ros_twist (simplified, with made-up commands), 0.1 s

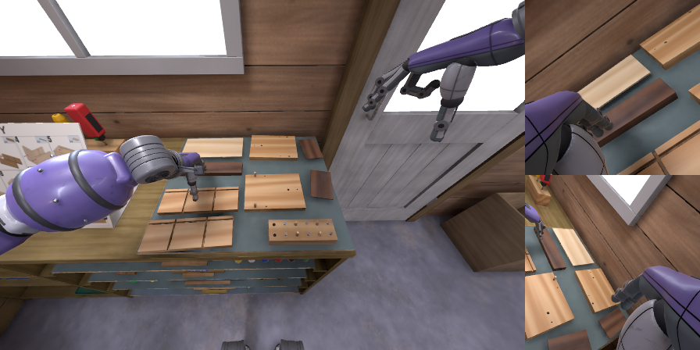R 438 -244 335, 1 0 -100, 82 57 1, 96, tips 15 -12 123, 24 106 124, 6 106 125, -10 40 66. L 496 194 85, 1 -1 -100, -100 -4 -1, 96, tips 15 10 124, 21 -103 125, 4 -104 126, -13 -104 122. Base. Head 0 49. Camera 160 0 502, 66 0 -75, 0 -100 0

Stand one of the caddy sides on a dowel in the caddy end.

right_twist: {linear: {x: 0.000, y: 0.000, z: 0.000}, angular: {x: 0.00, y: 0.00, z: 0.00}}
right_gripper: {position: 0.096}
right_thumb: {thumb_x: 0.000, thumb_y: 0.000, thumb_z: 0.000}
right_index: {index_x: 0.000, index_y: 0.000, index_z: 0.000}
right_middle: {middle_x: 0.000, middle_y: 0.000, middle_z: 0.000}
right_ring: {ring_x: 0.000, ring_y: 0.000, ring_z: 0.000}
left_twist: {linear: {x: -0.068, y: 0.000, z: -0.070}, angular: {x: 0.05, y: 0.00, z: 0.05}}
left_gripper: {position: 0.096}
left_thumb: {thumb_x: 0.000, thumb_y: 0.000, thumb_z: 0.000}
left_index: {index_x: 0.000, index_y: 0.000, index_z: 0.000}
left_middle: {middle_x: 0.000, middle_y: 0.000, middle_z: 0.000}
left_ring: {ring_x: 0.000, ring_y: 0.000, ring_z: 0.000}
cmd_vel: {linear: {x: 0.000, y: 0.000}, angular: {z: 0.00}}
head: {pan: 0.00, tilt: 0.00}
